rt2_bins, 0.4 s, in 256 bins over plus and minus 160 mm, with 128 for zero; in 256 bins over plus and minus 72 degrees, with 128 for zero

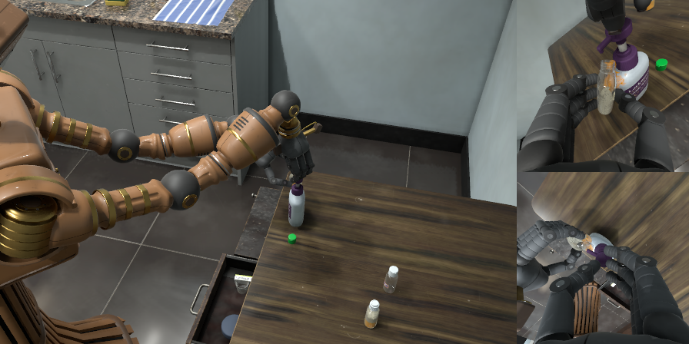R 759 -159 939, 14 -7 -99, 6 -99 8, 8, tips 0 -13 145, 23 11 147, 0 12 147, -23 11 147. L 790 -105 858, 41 -79 -47, -87 -19 -45, 19, tips 0 24 144, 23 -14 146, 0 -13 146, -23 -12 147. Camera 133 -1067 1931, 36 65 -67, 87 -49 -1

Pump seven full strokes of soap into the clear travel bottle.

0 130 130 128 128 128 128 242 128 128 128 128 128 128 128 128 128 128 128 128 129 131 128 128 128 128 246 128 128 128 128 128 128 128 128 128 128 128 128
